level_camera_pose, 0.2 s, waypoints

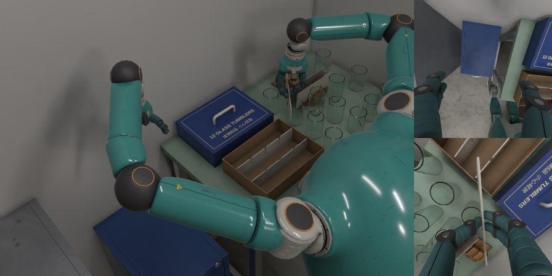R 188 1013 1174, -8 100 0, -99 -8 6, 0, tips 0 -8 145, 12 6 147, -12 7 146. L -241 893 855, 0 100 0, 71 0 71, 126, tips 0 75 145, 12 -74 147, -12 -74 147. Base. Camera 1968, -6 72 70, 100 8 0
R547753544492600500401492506000t500500500i500500500m500500500 L440723464500600500571500571126t500500500i500500500m500500500 B500500500

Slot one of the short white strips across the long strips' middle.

R540753526492600497404492475001t500513494i500490495m500490496
